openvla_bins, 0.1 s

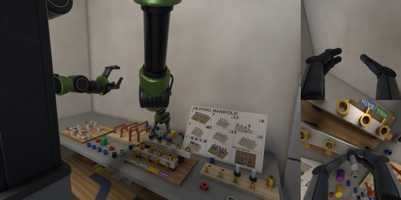R 57 213 912, -10 98 17, -99 -11 7, 17, tips 0 -16 144, 12 17 146, -12 18 146. L -169 -138 824, 51 -58 64, 26 81 52, 44, tips 0 31 145, 12 -30 147, -12 -30 147. Base. Camera 481, 0 -99 -17

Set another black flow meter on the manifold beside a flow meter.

128 128 127 127 169 135 4 128 128 128 128 128 128 128 128 128 128 128 128 128 128 128 90 128 128 128 128 128 128 128 128 128 128 128 128
